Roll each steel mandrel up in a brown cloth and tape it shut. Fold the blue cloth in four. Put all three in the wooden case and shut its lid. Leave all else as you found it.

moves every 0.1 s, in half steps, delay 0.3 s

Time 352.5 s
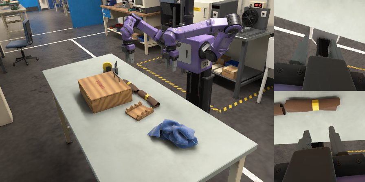C529 R480645613500600500436500577042e487589694 L549645569500600500436500577046e633577558

B500500573
L502500499 B500500577
B500500579
R502500499 B500500581
B500500583
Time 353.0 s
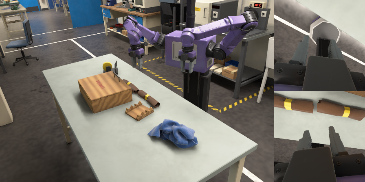C529 R496645584500600500418500558042e482589663 L574645560500600500419500558046e659577571

B500500585
B500500585
B500500585
B500500584
B500500583
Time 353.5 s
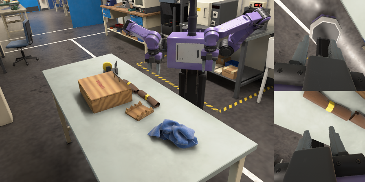C529 R525645556500600500405500530042e487589627 L607645557500600500405500530046e685577594

B500500582
B500500580
B500500577
B500500573
B500500570
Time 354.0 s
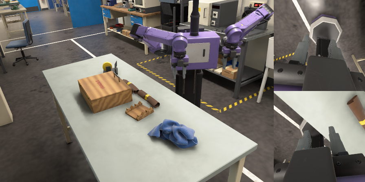C529 R561645539500600500400500499042e503589595 L639645565500600500400500499046e701577624

B500500565
B500500561
R498498501 B500500555
B500500550
B500500544
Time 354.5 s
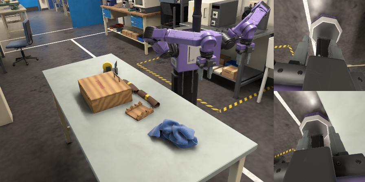C529 R595645533500600500404500473042e523589572 L663645579500600500404500473046e707577651

B500500539
L498500499 B500500532
B500500525
R498500499 B500500518
B500500512
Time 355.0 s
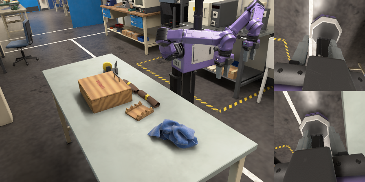C529 R617645535500600500410500457042e538589562 L676645591500600500410500457046e708577669

R496500499
B504500501
B512500500
B522500500
B531500499
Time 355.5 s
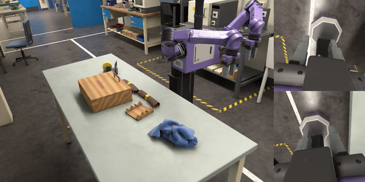C529 R622645536500600500412500452042e542589559 L679645595500600500412500452046e707577672

B539500499
B546500500
L499500498 B553500500
B559500500
B564500500
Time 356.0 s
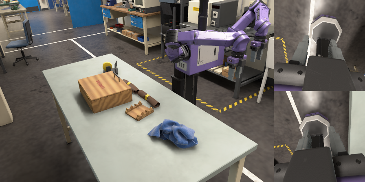C529 R630645522500600499412500452042e550589543 L686645581500600500412500452046e716577657

B567500501
B569500501
B570500500
B569500500
B567500500
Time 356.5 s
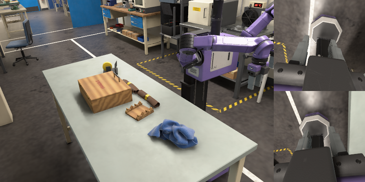C529 R646645492500600500412500452042e567589513 L703645552500600500412500452046e732577626

B564500501
B559500501
B553500500
B547500500
B540500500
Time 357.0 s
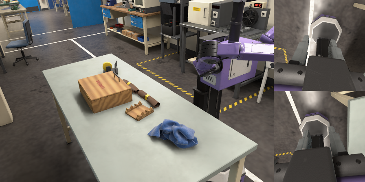C529 R664645460500600500412500452042e584589482 L720645520500600500412500452046e749577595

B531500500
B522500500
B512500500
hold
B501500495
